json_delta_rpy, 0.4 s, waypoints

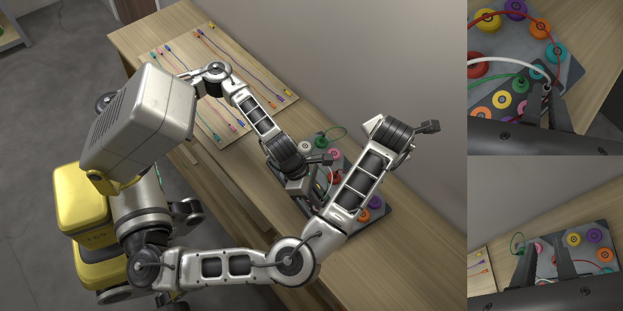R 635 -149 241, 45 30 -84, 14 -95 -26, 24. L 492 -169 75, 39 -48 -78, -67 -73 11, 11. Base. Camera 157 -435 928, 17 48 -86, 94 -35 -1

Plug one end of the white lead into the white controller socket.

{"left": {"position": {"x": -2.6, "y": -0.3, "z": -5.6}, "rotation": {"roll": 0.3, "pitch": -2.1, "yaw": 0.0}, "grip": 0.00}, "base": {"forward": 0.1, "left": 0.0, "turn_left": 0.0}}
